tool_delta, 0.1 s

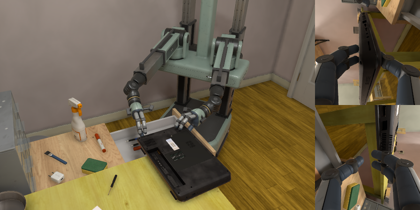R -62 763 947, 25 41 -88, 10 -91 -40, 14, tips 0 -16 146, 12 15 147, -12 15 147. L 102 744 942, -72 12 -69, 9 99 9, 30, tips 0 24 145, 12 -24 147, -12 -23 145. Camera 1000, 0 55 84, 100 -1 0

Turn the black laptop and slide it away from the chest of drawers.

R513479467505490512491t500501500i500499500m500499500 L499500500500500500537t500525501i500474499m500474501
